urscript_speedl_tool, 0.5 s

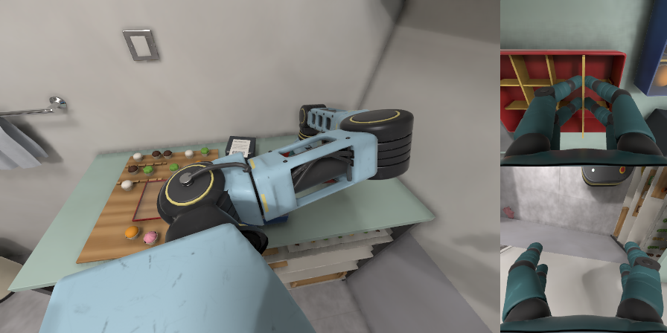R 474 315 -124, 0 100 0, -35 0 94, 112, tips 19 -66 131, 19 66 131, -19 66 131, -19 -66 131. L 194 504 519, 0 100 1, -100 0 -9, 0, tips 19 6 131, 19 -7 131, -19 -7 131, -19 7 131. Base. Head 70 44. Camera 558, 0 70 72, 100 0 0

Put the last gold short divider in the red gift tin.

speedl(in_tool([0.000, 0.000, 0.000, 0.00, 0.00, 0.00]), a=5) # right
rq_move(0) # right
set_thumb([0.000, 0.000, 0.000]) # right
set_index([0.000, 0.000, 0.000]) # right
set_middle([0.000, 0.000, 0.000]) # right
set_ring([0.000, 0.000, 0.000]) # right
speedl(in_tool([0.002, 0.001, 0.025, 0.00, 0.00, -0.01]), a=5) # left
rq_move(255) # left
set_thumb([0.000, 0.000, 0.000]) # left
set_index([0.000, 0.000, 0.000]) # left
set_middle([0.000, 0.000, 0.000]) # left
set_ring([0.000, 0.000, 0.000]) # left
set_base([0.000, 0.000, 0.000])
set_head([0.00, 0.00])
